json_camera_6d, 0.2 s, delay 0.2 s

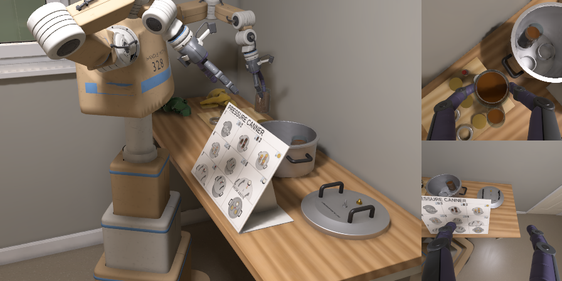R 31 -146 1160, 64 62 45, 34 30 -89, 126, tips 0 -74 146, 0 74 147. L 218 -204 1893, 32 90 30, -27 39 -88, 55, tips 0 36 146, 0 -35 147. Base. Camera 801, 1 -91 -40
{"right": {"position": [0.031, -0.146, 1.160], "rotation": [0.692, -0.722, 0.016, 0.337, 0.304, -0.891], "gripper": 0.126, "thumb": [0.000, -0.074, 0.146], "index": [0.000, 0.074, 0.147]}, "left": {"position": [0.218, -0.204, 1.893], "rotation": [0.909, -0.199, -0.365, -0.268, 0.391, -0.881], "gripper": 0.055, "thumb": [0.000, 0.036, 0.146], "index": [0.000, -0.035, 0.147]}, "base": [0.000, 0.000, 0.000]}

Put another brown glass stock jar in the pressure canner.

{"right": {"position": [0.031, -0.145, 1.159], "rotation": [0.691, -0.723, 0.016, 0.338, 0.304, -0.891], "gripper": 0.126, "thumb": [0.000, -0.074, 0.146], "index": [0.000, 0.074, 0.147]}, "left": {"position": [0.252, -0.182, 1.797], "rotation": [0.772, -0.086, -0.630, -0.575, 0.325, -0.750], "gripper": 0.040, "thumb": [0.000, 0.014, 0.141], "index": [0.000, -0.006, 0.138]}, "base": [0.000, 0.000, 0.000]}
